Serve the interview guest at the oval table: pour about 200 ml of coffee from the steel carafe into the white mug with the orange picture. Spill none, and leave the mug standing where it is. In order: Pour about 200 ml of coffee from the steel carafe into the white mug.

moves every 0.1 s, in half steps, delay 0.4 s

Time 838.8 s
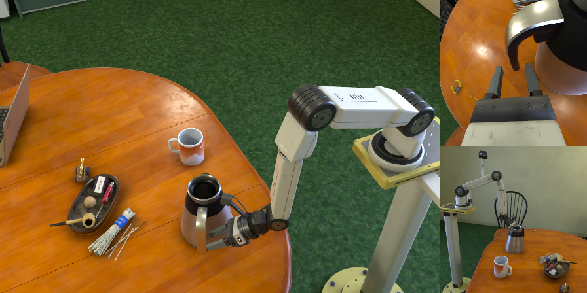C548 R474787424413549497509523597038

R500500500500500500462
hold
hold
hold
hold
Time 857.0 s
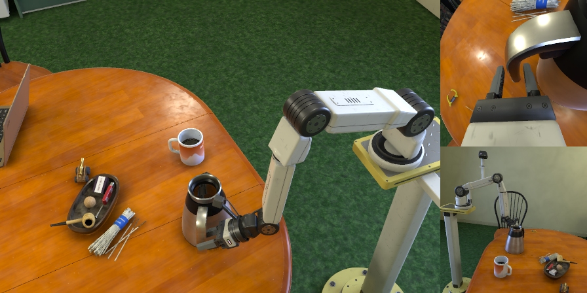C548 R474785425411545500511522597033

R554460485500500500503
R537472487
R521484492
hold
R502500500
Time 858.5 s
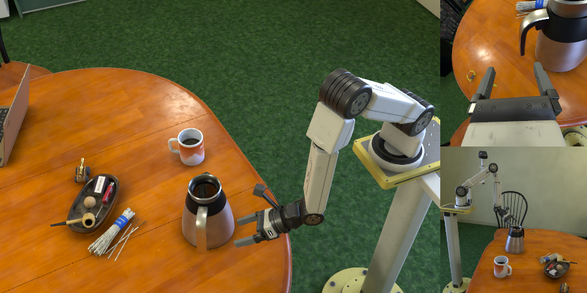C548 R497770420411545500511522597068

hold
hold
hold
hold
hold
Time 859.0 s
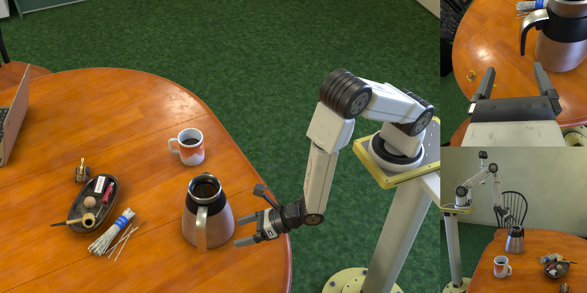C548 R497770420411545500511522597068

hold
hold
hold
hold
hold
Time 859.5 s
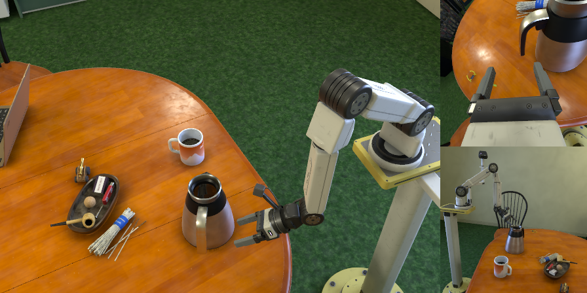C548 R497770420411545500511522597068

done
